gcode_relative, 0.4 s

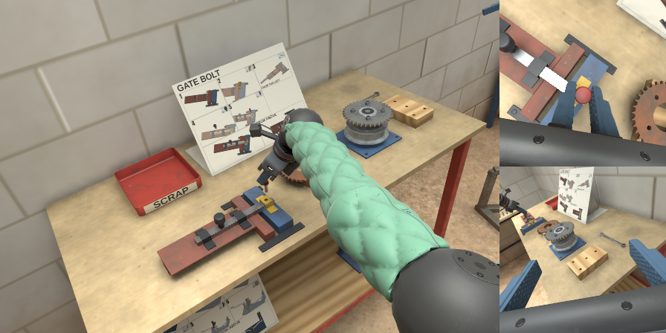R 565 -548 293, 74 62 -27, 62 -78 -7, 110. L 899 279 131, 55 2 -84, 4 -100 0, 18. Base. Camera 423 875 767, 52 -59 -62, -81 -58 -12

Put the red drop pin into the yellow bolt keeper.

T1 G91 G1 X0.1 Y-0.6 Z-0.2
T2 G91 G1 X0.7 Y3.3 Z-14.5 A0.0 B0.0 C0.0 S0.0
